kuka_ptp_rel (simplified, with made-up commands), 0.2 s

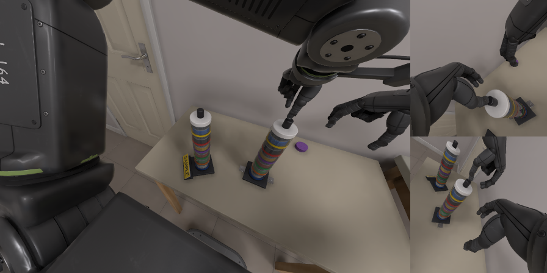R joints 134 60 -111 114 122 -61 -9, 442 -161 272, 1 0 -100, 50 87 1, 66, tips 13 0 104, 20 78 105, 5 79 106, -8 34 55, -18 33 50. L joints 146 13 -112 107 103 -68 88, 443 -33 291, 0 0 -100, -100 -1 0, 30, tips 13 -18 104, 20 -60 105, 5 -61 105, -8 -34 55, -18 -33 50. Torso joints 621. Base. Camera 123 33 489, 59 29 -75, 44 -90 0

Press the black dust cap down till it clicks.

R: PTP_REL {A1 -0.03, A2 -0.04, A3 0.00, A4 -0.05, A5 0.01, A6 0.00, A7 -0.03}
L: PTP_REL {A1 -0.13, A2 0.19, A3 -0.22, A4 0.53, A5 -0.37, A6 0.27, A7 0.37}
L: GRIP(29.9)
